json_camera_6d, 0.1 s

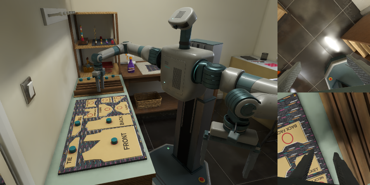R -318 -31 1432, 1 90 43, 31 -41 86, 54. L 299 263 609, 1 90 44, -92 -17 36, 128. Base. Camera 679, -1 -90 -44
{"right": {"position": [-0.318, -0.031, 1.432], "rotation": [-0.952, -0.119, 0.283, 0.307, -0.411, 0.859], "gripper": 0.054}, "left": {"position": [0.299, 0.263, 0.609], "rotation": [-0.398, 0.404, -0.824, -0.918, -0.168, 0.361], "gripper": 0.128}, "base": [0.000, 0.000, 0.000]}

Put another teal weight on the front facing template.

{"right": {"position": [-0.347, -0.066, 1.515], "rotation": [-0.952, -0.127, 0.280, 0.307, -0.418, 0.855], "gripper": 0.054}, "left": {"position": [0.299, 0.264, 0.609], "rotation": [-0.398, 0.404, -0.824, -0.918, -0.167, 0.361], "gripper": 0.128}, "base": [0.000, 0.000, 0.000]}
